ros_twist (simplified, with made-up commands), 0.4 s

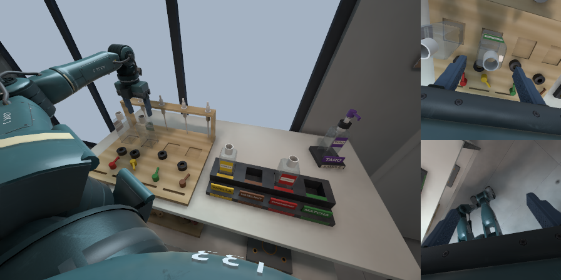R 339 -351 1151, 0 0 -100, -34 -94 0, 110. L 361 643 992, 0 -1 -100, 40 -92 1, 76. Base. Head 39 40. Camera 95 54 1334, 59 48 -65, 64 -77 0

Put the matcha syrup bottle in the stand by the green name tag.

right_twist: {linear: {x: 0.000, y: 0.000, z: 0.000}, angular: {x: 0.00, y: 0.00, z: 0.00}}
right_gripper: {position: 0.110}
left_twist: {linear: {x: 0.001, y: -0.001, z: -0.138}, angular: {x: 0.01, y: 0.02, z: -0.02}}
left_gripper: {position: 0.076}
cmd_vel: {linear: {x: 0.000, y: 0.000}, angular: {z: 0.000}}
head: {pan: 0.00, tilt: 0.00}
